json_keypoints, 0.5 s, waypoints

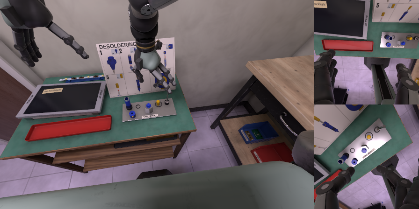R 494 -16 236, 0 0 -100, -54 -84 0, 47, tips 0 -36 145, 23 102 129, 0 29 147, -23 102 129. L 499 257 371, 0 0 -100, 0 -100 0, 126, tips 0 76 145, 23 -74 147, 0 -74 147, -23 -74 147. Camera 128 -7 581, 58 -7 -81, -11 -99 0
{"right": {"points": [493.5, -15.1, 356.2, 511.9, 12.8, 236.2, 475.9, -43.9, 236.3], "thumb": [0.0, -35.7, 145.4], "index": [23.0, 102.2, 128.9], "middle": [0.0, 29.1, 146.5], "ring": [-23.0, 102.2, 128.9]}, "left": {"points": [498.8, 256.8, 491.1, 498.6, 183.7, 371.1, 498.5, 329.8, 371.1], "thumb": [0.0, 75.7, 144.9], "index": [23.0, -74.0, 146.6], "middle": [0.0, -74.0, 146.6], "ring": [-23.0, -74.0, 146.5]}}

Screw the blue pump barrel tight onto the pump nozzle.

{"right": {"points": [510.0, 40.1, 325.8, 499.0, 68.0, 205.6, 521.4, 10.2, 206.1], "thumb": [0.0, -30.8, 145.5], "index": [23.0, 103.2, 128.8], "middle": [0.0, 28.1, 146.5], "ring": [-23.0, 103.2, 128.9]}, "left": {"points": [498.1, 257.2, 491.4, 498.0, 184.2, 371.4, 497.9, 330.3, 371.4]}}
